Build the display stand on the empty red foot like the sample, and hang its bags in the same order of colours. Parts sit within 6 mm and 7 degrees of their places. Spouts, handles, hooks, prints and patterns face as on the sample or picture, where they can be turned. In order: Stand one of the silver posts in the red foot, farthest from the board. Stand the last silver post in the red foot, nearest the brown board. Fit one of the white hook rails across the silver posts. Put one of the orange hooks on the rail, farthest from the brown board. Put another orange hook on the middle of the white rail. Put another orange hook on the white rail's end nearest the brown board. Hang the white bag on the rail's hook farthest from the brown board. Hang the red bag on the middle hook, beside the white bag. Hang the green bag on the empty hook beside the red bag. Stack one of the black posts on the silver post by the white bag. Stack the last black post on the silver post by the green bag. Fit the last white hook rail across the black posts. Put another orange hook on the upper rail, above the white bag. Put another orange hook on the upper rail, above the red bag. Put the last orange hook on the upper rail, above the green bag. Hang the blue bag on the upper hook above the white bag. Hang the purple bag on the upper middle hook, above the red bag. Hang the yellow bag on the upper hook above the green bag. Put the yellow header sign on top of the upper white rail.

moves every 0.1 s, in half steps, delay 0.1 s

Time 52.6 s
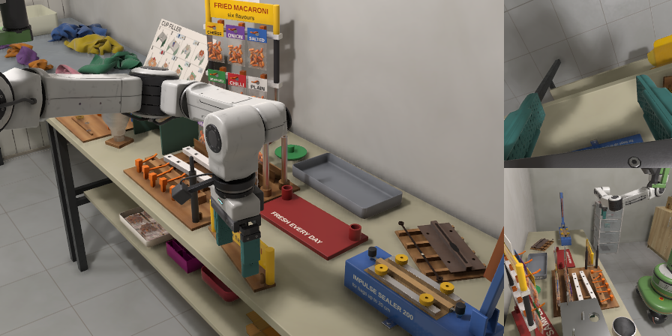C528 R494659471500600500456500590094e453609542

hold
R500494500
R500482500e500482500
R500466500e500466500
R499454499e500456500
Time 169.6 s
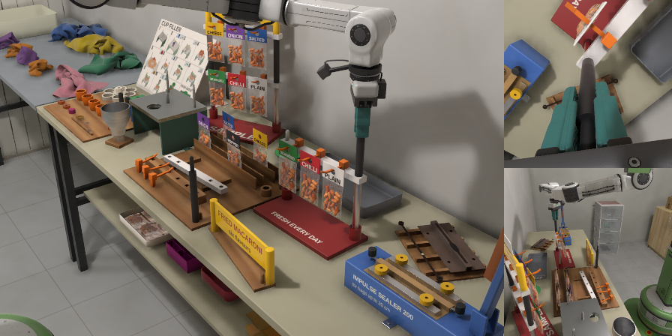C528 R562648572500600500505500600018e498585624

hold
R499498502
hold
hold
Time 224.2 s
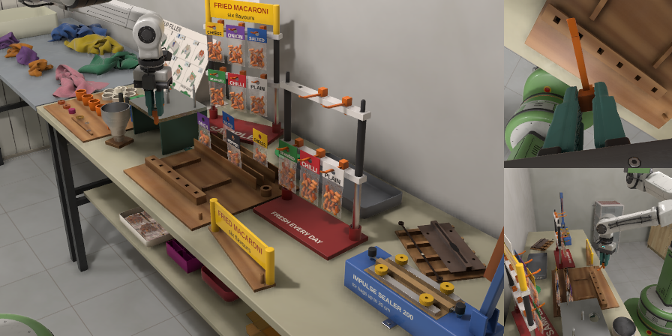C528 R436665655499600501599501489016e359577663

R583408451498442499500
R584408449500442500500
R582406449500442500500
R584408449500442500500
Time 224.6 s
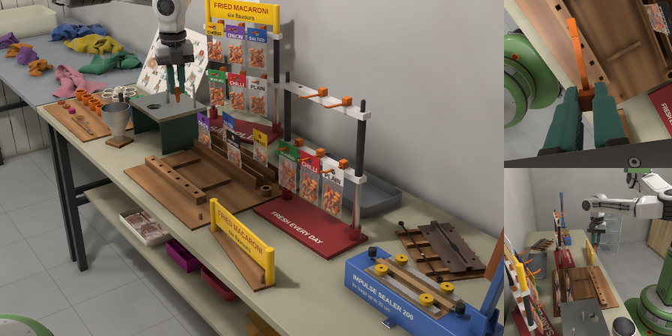C528 R454645645500600500595500531016e374579672

R587414446500438500500
R592422444500436500500
R594442442498434499500
R595464440498434499500
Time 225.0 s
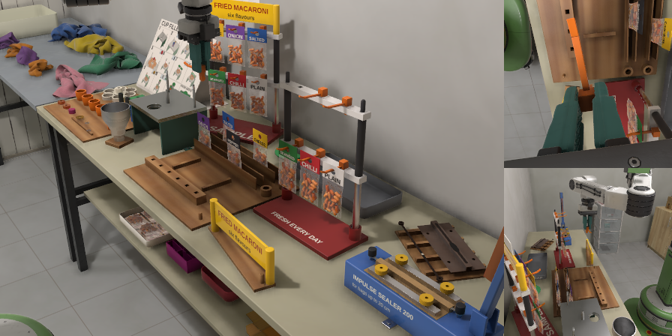C528 R472628634499600501572500569016e401577680

R595484440500432500500
R596496443500432500500e631502486
R594500442501432498500
R594500442501434498500
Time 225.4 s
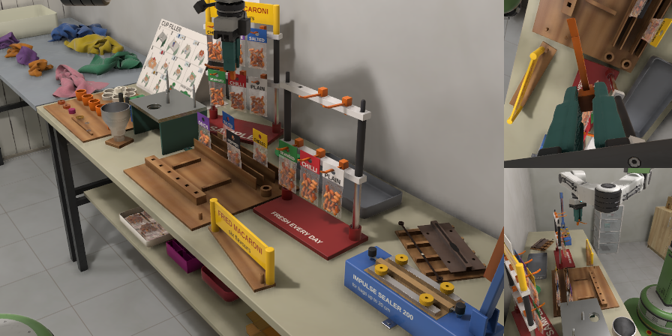C528 R492625621499600500530500595016e431577680

R594500448501434498500
R595500459501432498500
R595500476501432498500e578498462
R595500490500434500500e564494467
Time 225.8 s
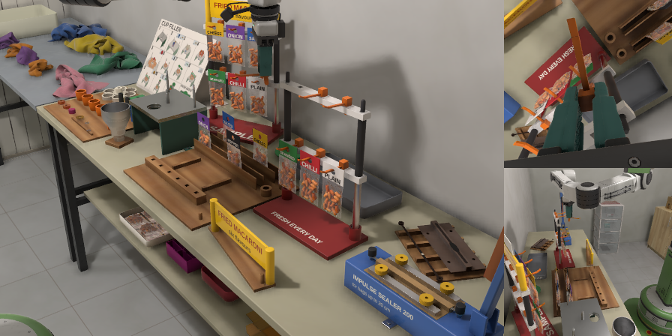C528 R512625611499600500482499598016e455578672

R584500506498442499500e548494472
R569500514501452498500
R546498514501466498500
R526498510501480498500
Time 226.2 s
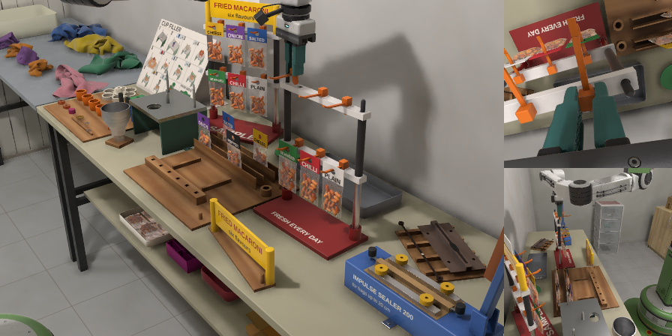C528 R528625612499600500445499583016e466577666

R513500506501490498500
hold
R502500501500498500500
hold
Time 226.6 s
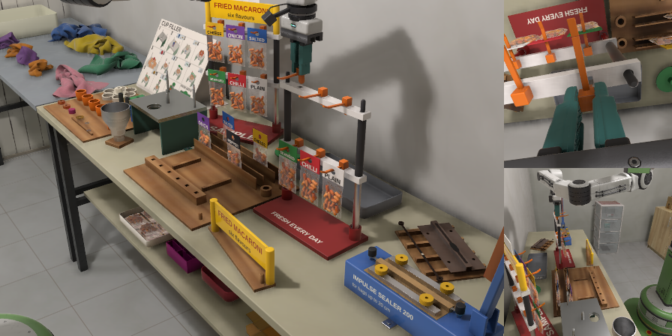C528 R531625613500600500439500580016e468577665

hold
R498498499
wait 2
R500506500
R500512500
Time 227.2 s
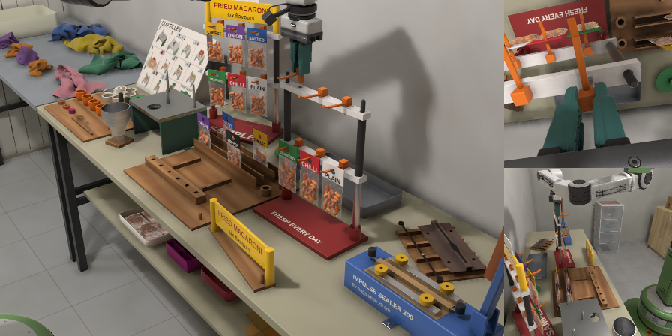C528 R531625613500600500439500579016e468577665

R498518499
R498520499
R500524500
R500534500
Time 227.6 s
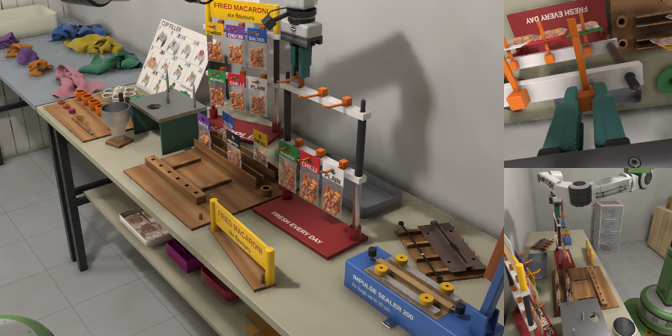C528 R531627613500600500439500579016e467579665

R498542499
R498548501
R498548501
hold
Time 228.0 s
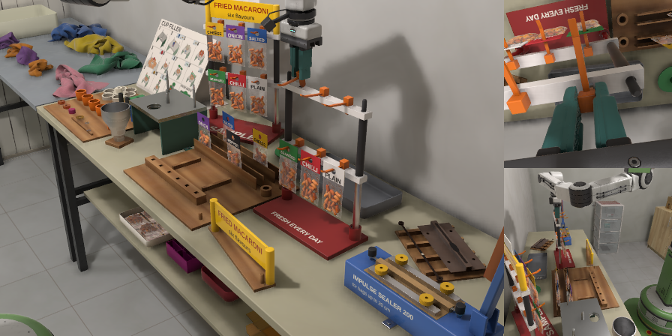C528 R531628614502600501439501579017e467580665

hold
hold
hold
hold
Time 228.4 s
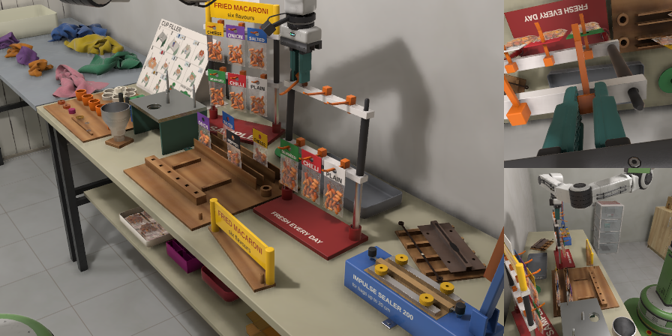C528 R531630613502600501439500579016e467581665

hold
R498516499
R498506499
R498494499
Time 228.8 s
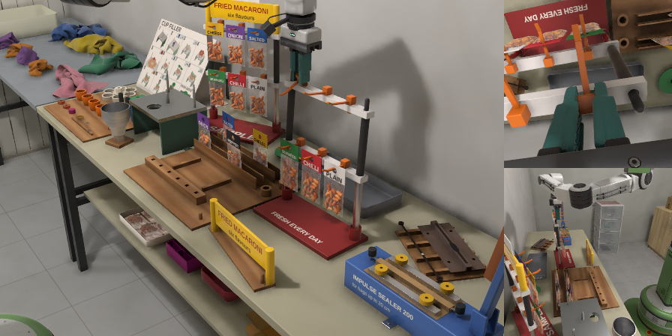C528 R531630613501600500439500579016e467581665

R500482500e504484501
R502478501496500505500
R503484503491500510500
R505494504484500518500
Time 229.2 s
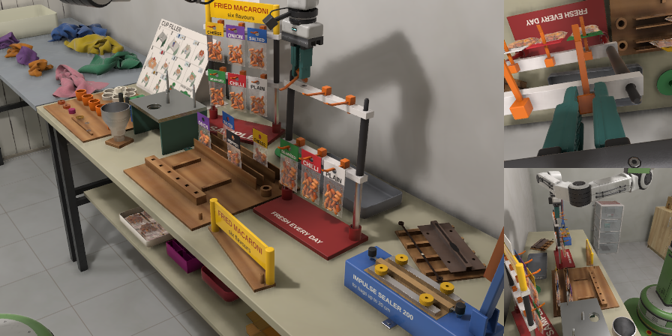C528 R531627614497600498439500579016e468579665

R505500504480500525500e518498487
R505502504479500529500e523486486
R505500506479500527500
R501498502478500527500e524496482
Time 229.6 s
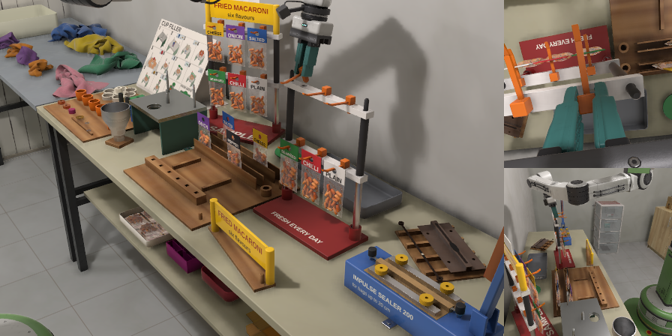C528 R532627614481597486439500579016e471578662

R499496498479500527500e524488482
R497496497483500522500e521486485
R497498497489500516500
Re506494495
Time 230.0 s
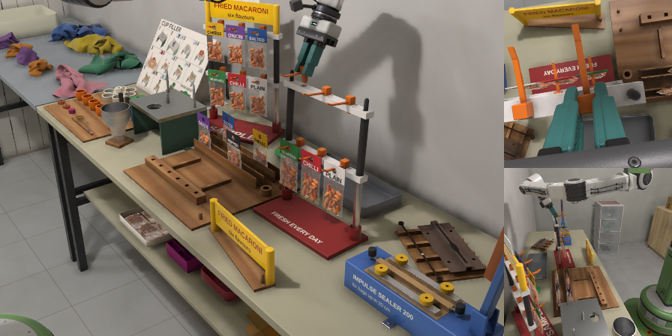C528 R532626614462588471439500579016e476576658

R498502499497500503500e502488501
hold
hold
hold
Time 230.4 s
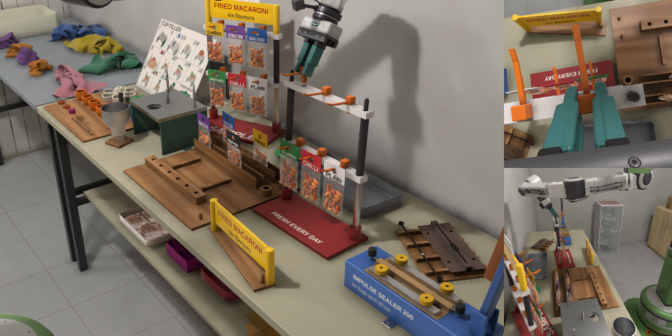C528 R532626614460586469439500579016e477575658

R500502500
R501506498
R501510498
R500514500
R500512500
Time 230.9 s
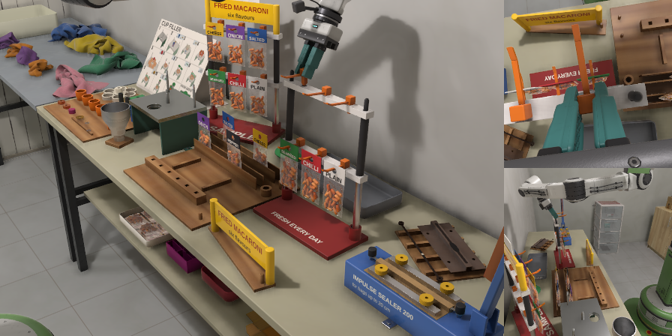C528 R532628614460586469439500579016e477575658

R500508500
R500504500
hold
hold
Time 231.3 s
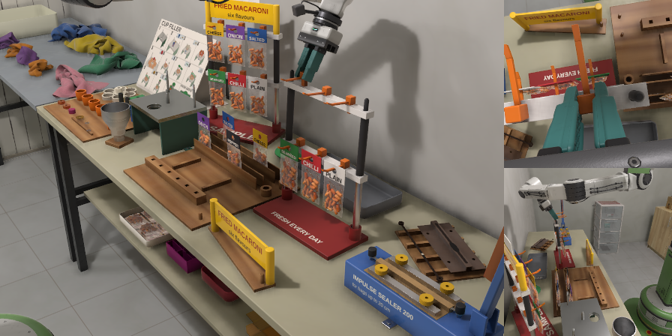C528 R532630614460586469439500579016e477576657

hold
R500504500
R498510499
R497512497
R495510496
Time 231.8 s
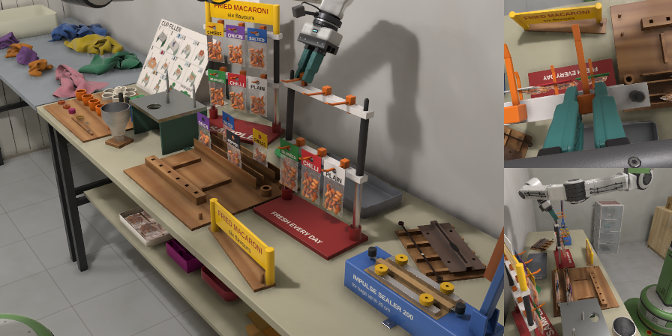C528 R532631614460586469439500579016e477577657

R492506493
R490504493
R490502493
R492502493
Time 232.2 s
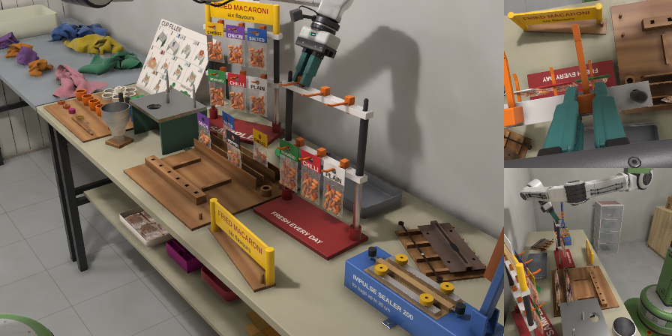C528 R531632613460587469439500579016e476578658

hold
hold
hold
hold
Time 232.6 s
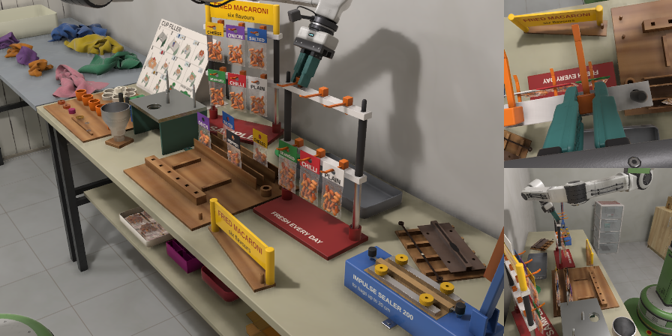C528 R530632612460587469439500579016e475579658

hold
hold
hold
R500500500502500501510
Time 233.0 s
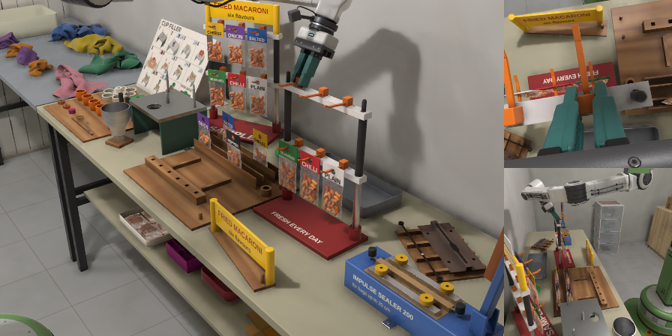C528 R530632612460586469439500579016e475579658

hold
hold
hold
hold
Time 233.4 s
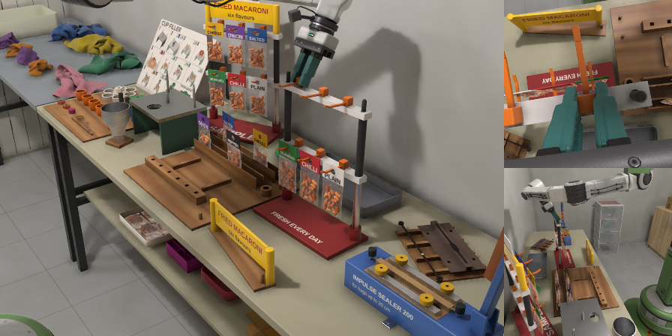C528 R530632613460587470439499579022e476578658

hold
hold
hold
hold
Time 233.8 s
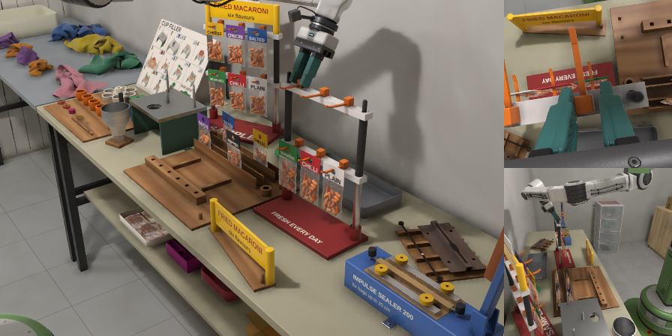C528 R530632613460587470439499579026e476578658

hold
hold
hold
Re497520497
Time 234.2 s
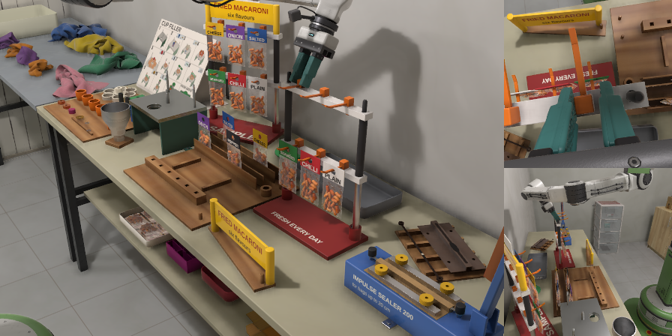C528 R530632613460587470439499579026e476578658

Re496538493
Re496540491
Re498530491
hold
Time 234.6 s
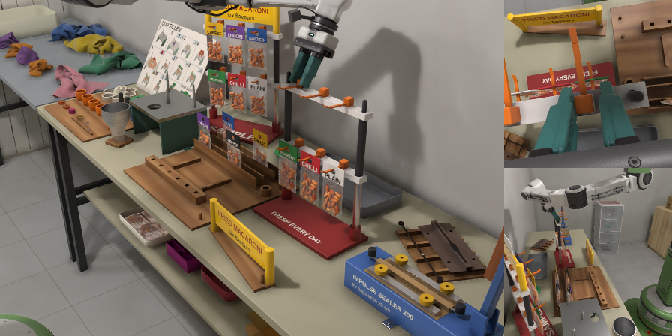C528 R530632613460587470439499579026e475584657

hold
R498500499
R498498499
R498488499e501486504
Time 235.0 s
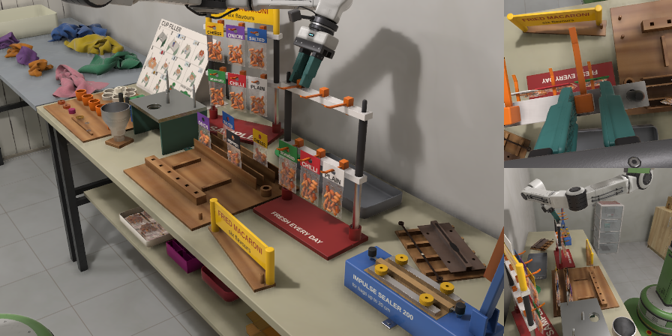C528 R530632613460587470439499579026e475586656

R500474500501500498492e504466509
R498456499e502444515
R490444497498502499500e497434518
R474456497497506497500e484444525
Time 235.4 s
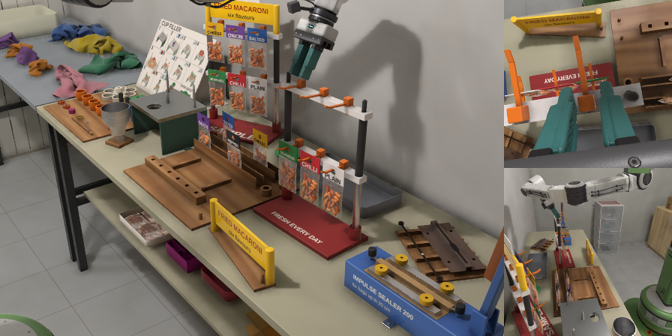C528 R529626612461587470439500579025e475579658

R453480497496514493500e463476533
R431504501496522486500e444502542
R417516507494528484500
R417530526495532482500
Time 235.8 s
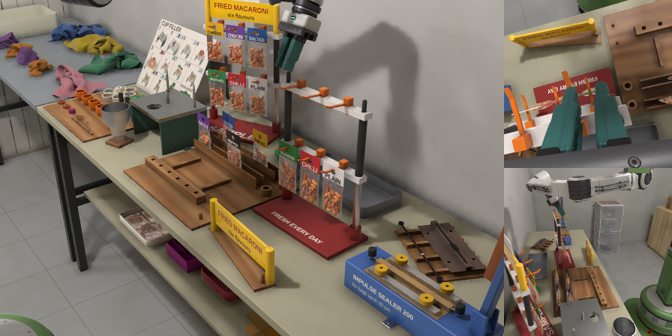C528 R518623612464589473449506586018e468573665

R427538543495534482500
R438546563494534484500
R448552577494534484500e414522531
R454556585496534484500e415514527
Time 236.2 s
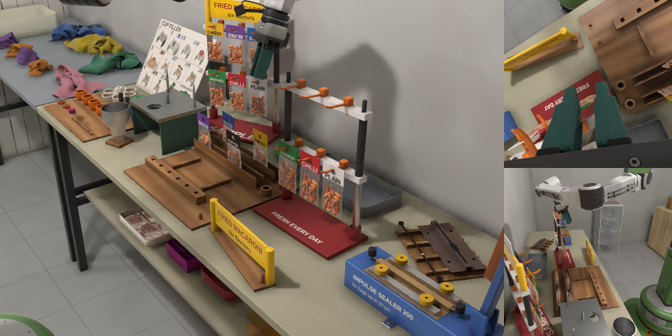C528 R503632623470593477473515595018e450578674

R454554585499534483500e417514521
R454554585499534483500e416516517
R454554585498534485500e417512513
R454556586500534485500e421512508
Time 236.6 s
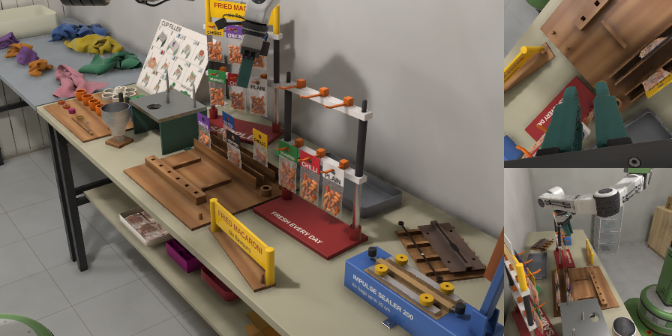C528 R494643641477596482500519598018e432582679

R454556585500536485500e422512504
R454556585500536485500e425512501
R454556585502536486500e424522495
R454556585502536486500
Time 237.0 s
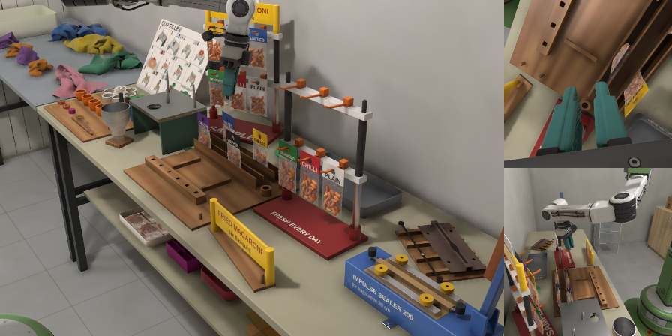C528 R484656659483598487527517595018e415585680

R455556583502536486500
R455556583504536487500
R455554583505536489500
R459550577505536489500
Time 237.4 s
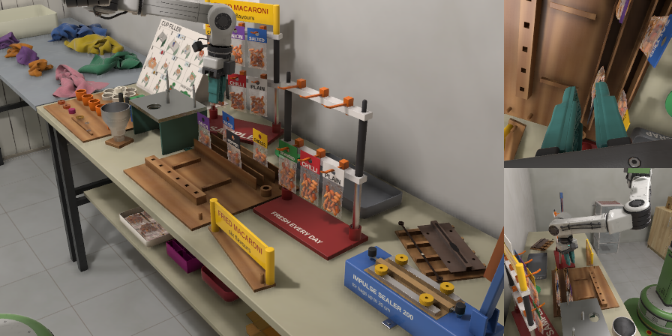C528 R474668677490599492552512584018e401589678

R466544567505536489500e464508489
R475532549505536489500e471504492
R484520533505536489500e476498495
R492512519505528491500
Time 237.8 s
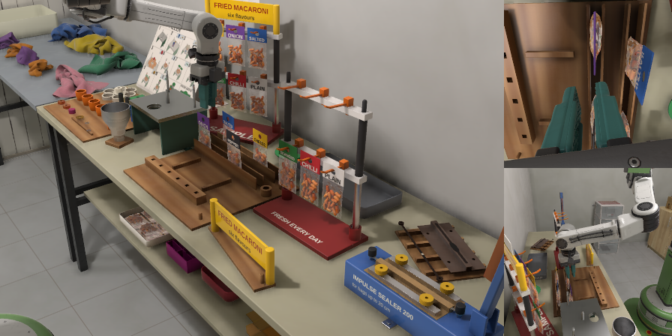C528 R467676690496600497574505568018e394591675

R498504508504520495500
R500498500503512497500
hold
hold
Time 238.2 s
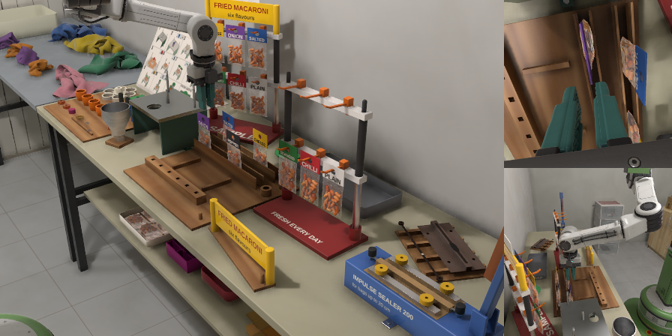C528 R467677692500600500582500557018e391591675

hold
R512500501500502500500
R524500503
R541500504500504500500
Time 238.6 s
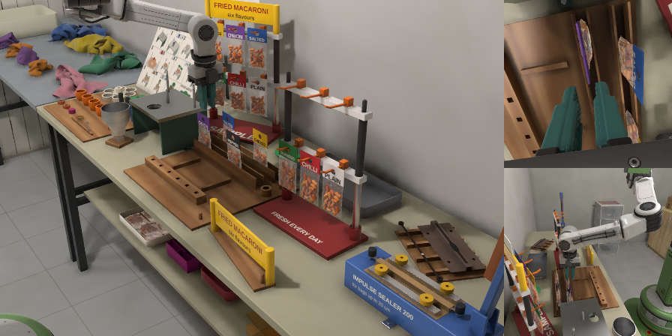C528 R468677692500600500582500557018e391591675

R552500507500504500500
R560504507500504500500
R560512507500504500500
R546526505500504500500
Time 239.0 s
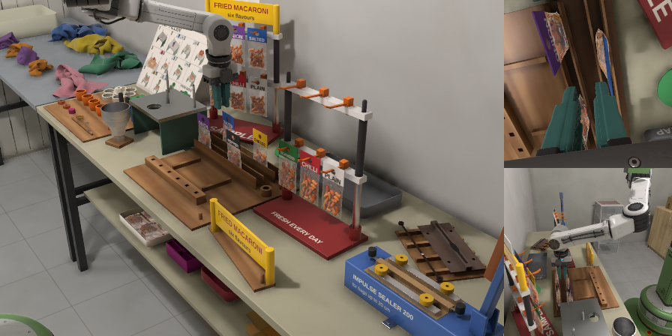C528 R480678693500600500584500554018e401593677

R528540504
R514548502
R504548501e517520492
R500538500
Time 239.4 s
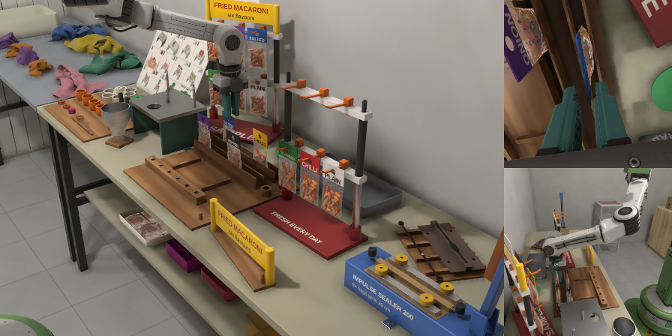C528 R485687694500600500585501553018e410598676

R500522500
R501510498
hold
hold
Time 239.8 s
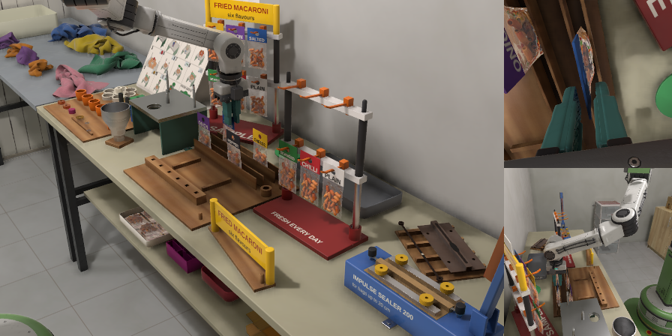C528 R485691694500600500585500553018e412600675

R500498500500500500497
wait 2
R500500500500500500497
R500500500500500500497
R500498500500500500497
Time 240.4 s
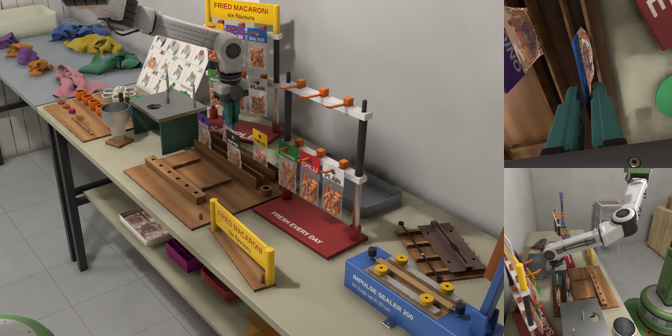C528 R485691694500600500585500553013e412600675

R498498499500500500497
hold
R500500500500500500497
hold
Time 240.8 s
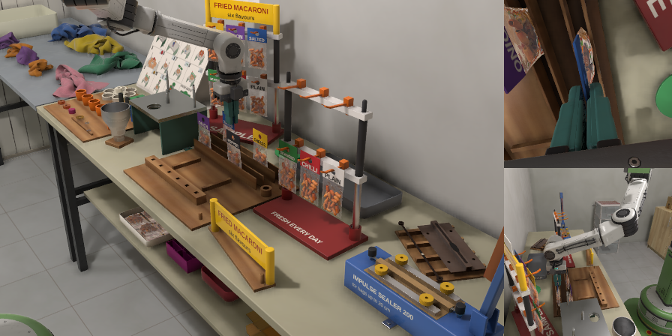C528 R485691694500600500585500553007e412600675

hold
hold
R500500500500502500497e495508496
Re491524489
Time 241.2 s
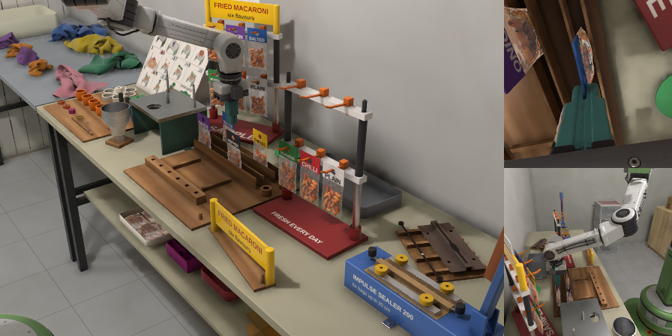C528 R485691694500600500585500553001e412600675

Re489536482
Re490538478
hold
hold
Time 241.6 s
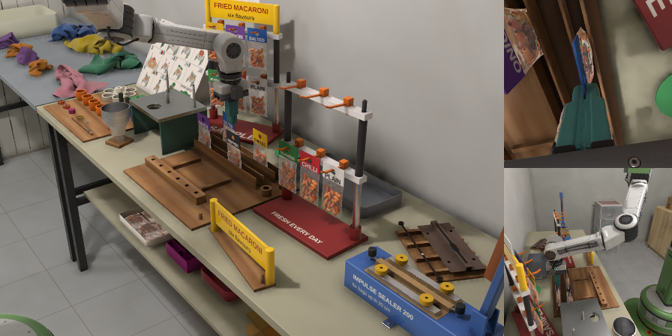C528 R485691694500600500585500552001e410606672

hold
R498486499
R498470499
R500442500
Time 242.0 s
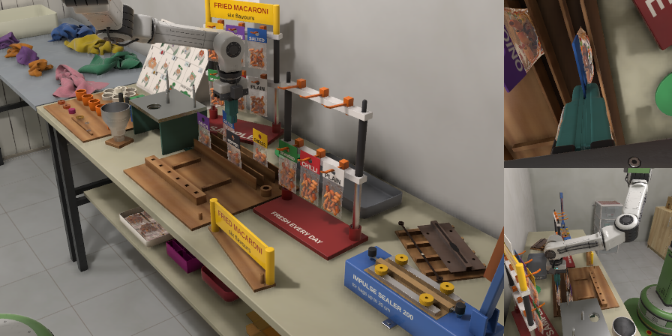C528 R485689694500600500585500552001e410607671

R501418496
R503400484500498500500
R502396471
R505398456500498500500
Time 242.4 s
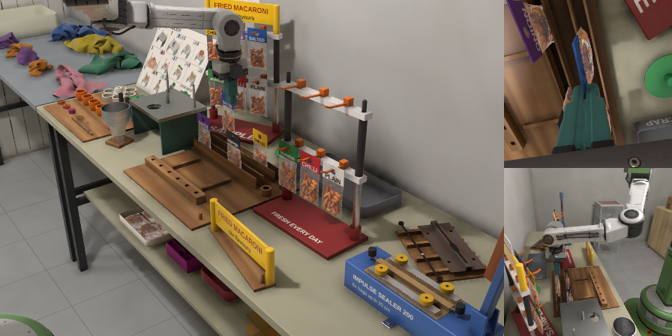C528 R485672692500600500585500553001e406600674

R506402443
R508410431e498462514
R507416425e504462514
R509420421499498502500
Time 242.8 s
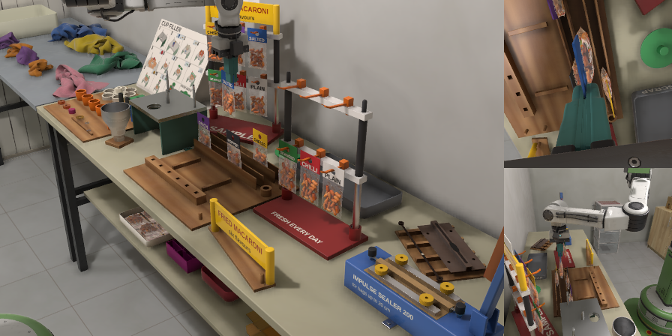C528 R487651679500600501584500554001e404592677

R509420419
R508424415498498499500
R507428412
R509442407e540456512
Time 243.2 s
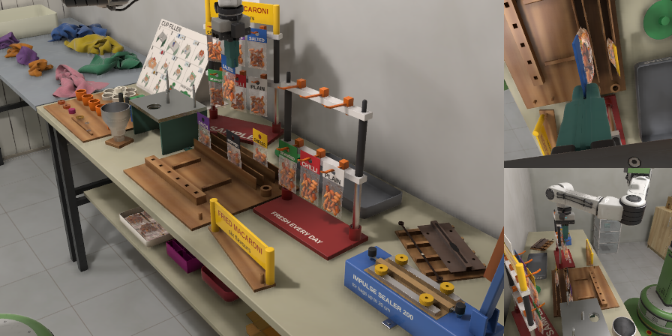C528 R488635662500600501584499555001e407586679

R511458399499498502500e555448512
R511476393e565470505
R512492389498498499500e570502496
R512500387498498499500e578510491
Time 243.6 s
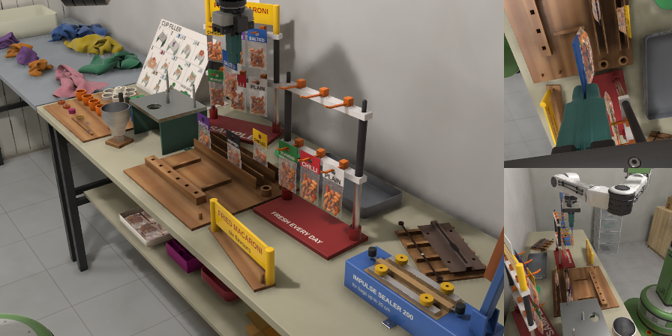C528 R491627640500600501583500556001e418578681

R512500387
R516500390500498500500e599488483
R519500393e604470478
R532500399500498500500e609478469
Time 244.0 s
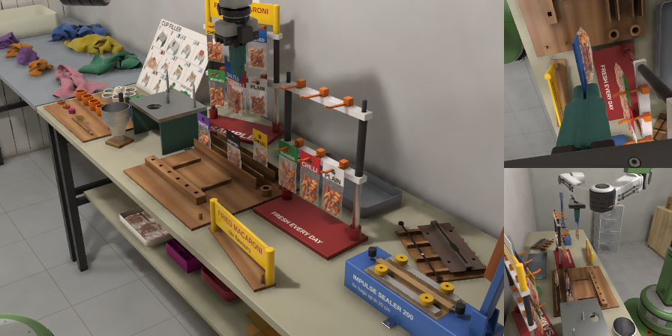C528 R494627616500600501582500557001e437578678

R545500405e611496455
R561500414498498499500e605504447
R571498421498498499500e602500438
R579498423e593498438
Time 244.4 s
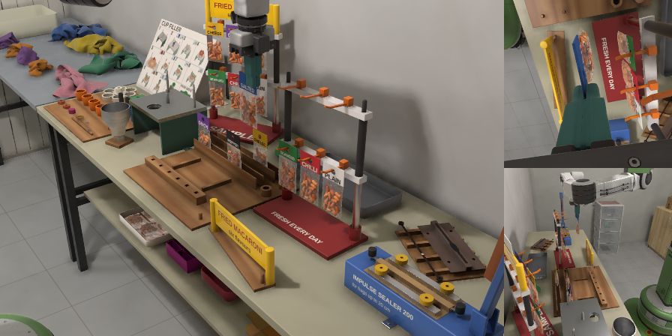C528 R504627597500600500581500558001e461575669

R585500425500498500500e589498430
R586500427e582496428
R586500427499498498500e574494424
R583498429499498498500
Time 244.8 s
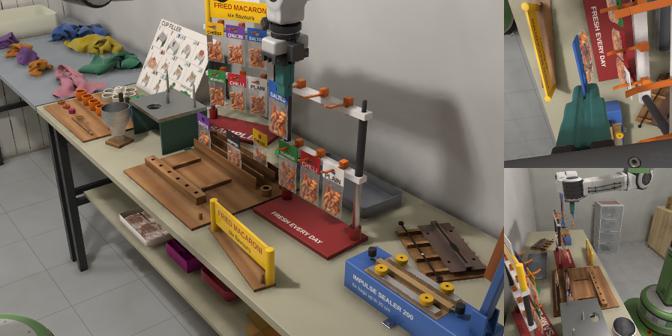C528 R522627580499600500581500559001e481575654

R580500434
R569504443500498500500
R555508456
R536514471501498498500
